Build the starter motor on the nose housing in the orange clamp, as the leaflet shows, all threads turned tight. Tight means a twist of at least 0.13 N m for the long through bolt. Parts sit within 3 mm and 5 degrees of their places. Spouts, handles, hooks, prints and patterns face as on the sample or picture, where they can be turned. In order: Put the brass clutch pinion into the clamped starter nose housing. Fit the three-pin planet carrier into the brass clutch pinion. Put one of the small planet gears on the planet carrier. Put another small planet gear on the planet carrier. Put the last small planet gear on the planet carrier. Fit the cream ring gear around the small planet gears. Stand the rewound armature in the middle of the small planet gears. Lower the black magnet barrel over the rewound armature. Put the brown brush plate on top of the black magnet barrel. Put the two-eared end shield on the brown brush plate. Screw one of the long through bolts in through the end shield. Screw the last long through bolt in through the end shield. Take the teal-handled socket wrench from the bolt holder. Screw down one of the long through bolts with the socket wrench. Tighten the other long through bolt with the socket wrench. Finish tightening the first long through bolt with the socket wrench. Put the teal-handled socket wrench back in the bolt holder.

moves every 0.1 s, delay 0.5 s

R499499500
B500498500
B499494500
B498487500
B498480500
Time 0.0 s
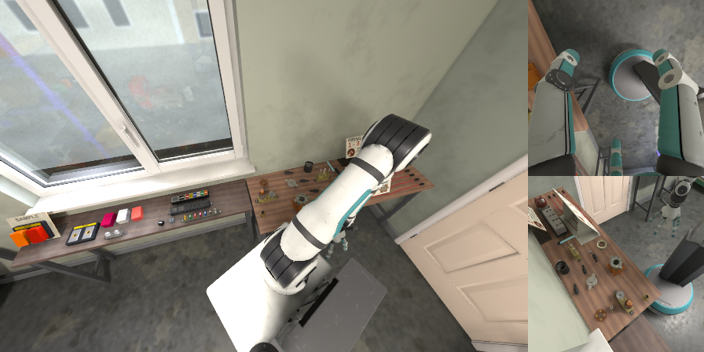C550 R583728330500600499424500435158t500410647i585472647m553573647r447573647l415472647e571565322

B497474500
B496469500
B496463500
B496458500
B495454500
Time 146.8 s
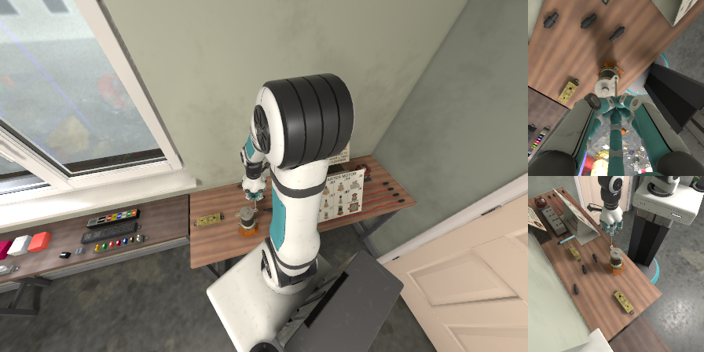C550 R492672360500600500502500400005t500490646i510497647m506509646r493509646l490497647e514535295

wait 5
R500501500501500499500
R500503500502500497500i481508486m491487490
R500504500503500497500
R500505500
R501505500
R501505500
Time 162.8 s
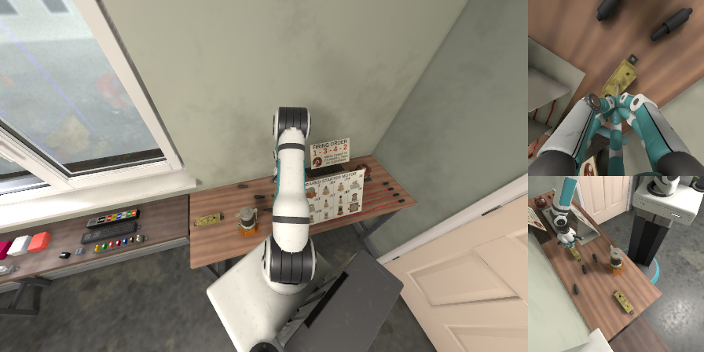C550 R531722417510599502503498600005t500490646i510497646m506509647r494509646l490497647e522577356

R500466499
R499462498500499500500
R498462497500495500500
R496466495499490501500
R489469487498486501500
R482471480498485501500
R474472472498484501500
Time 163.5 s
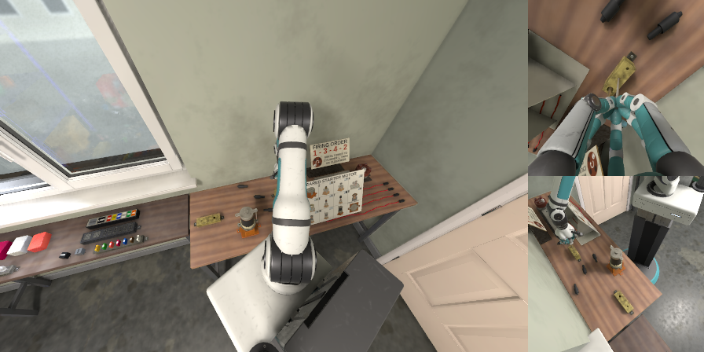C550 R531710417510599502503498600005t500490646i510497646m506509647r494509646l490497647e522569351

R468474467498483501500
R465477463498482501500
R464480462498482501500
R464481462498482501500
R464481462498481501500
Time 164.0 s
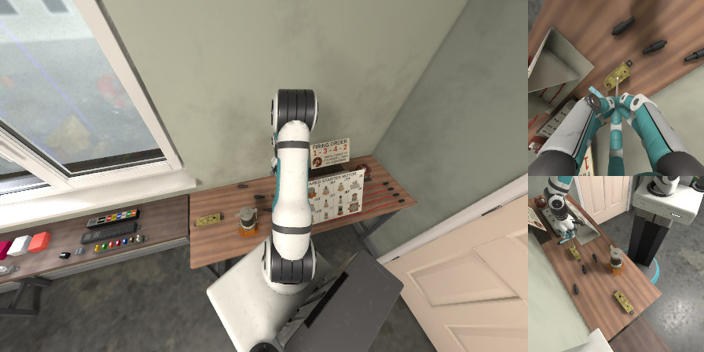C550 R523693410508600502479500598005t500490646i510497646m506509647r494509646l490497647e518556339

R464481462498481502500
R464481462498481502500
R464481462498481502500
R464481462499481502500i483505488r510484488
R465481462499482502500
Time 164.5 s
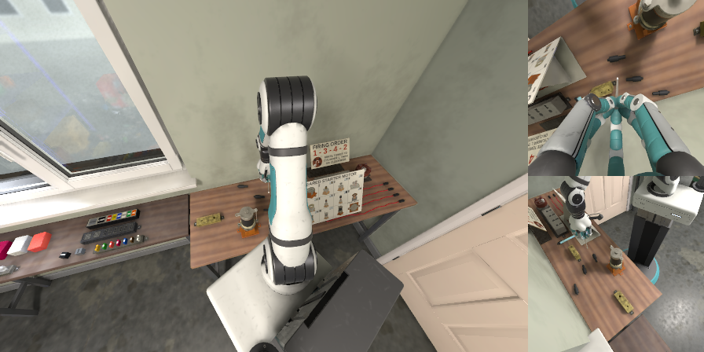C550 R504683390507600502447502585005t500490646i510497646m506509647r494509646l490497647e512544322

R465482462498482502500
R466486465498482502500
R469490468499483501500
R475497474499484501500i483505489l517507489
R481504480499484502500
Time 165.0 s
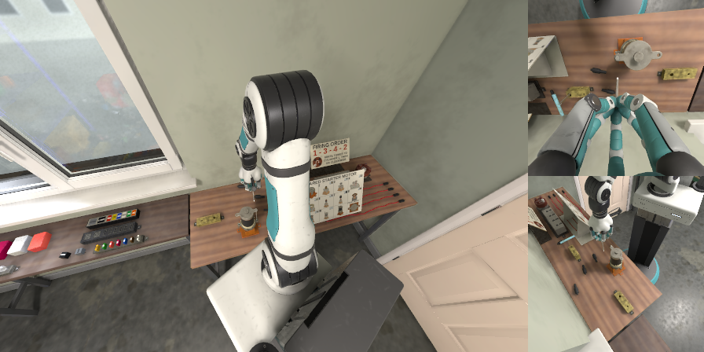C550 R485673370504600502421502561005t500490646i510497646m506509647r494509646l490497647e509537303

R489510488499485502500
R495512494499487502500
R498507499499492501500
R500502500
hold
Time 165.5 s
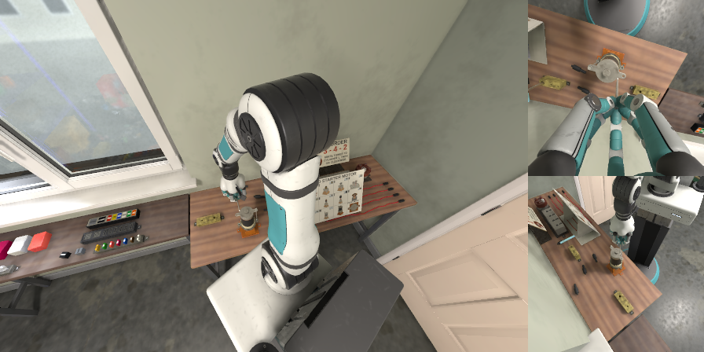C550 R470669354502600501406501533005t500490646i510497646m506509647r494509646l490497647e509535294

hold
hold
hold
R502499501
hold
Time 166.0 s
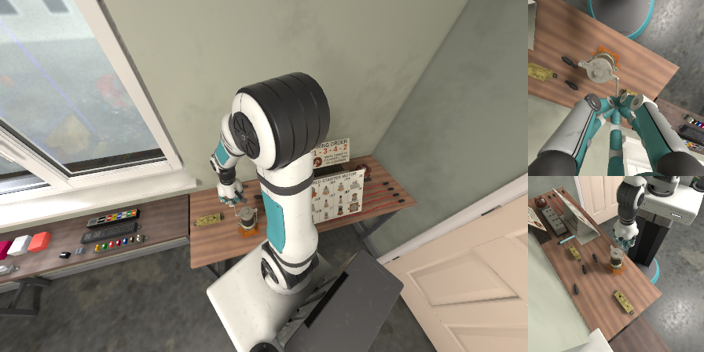C550 R468673353500600500402500521005t500490646i510497646m506509647r494509646l490497647e508535296

R502500501
hold
hold
hold
hold
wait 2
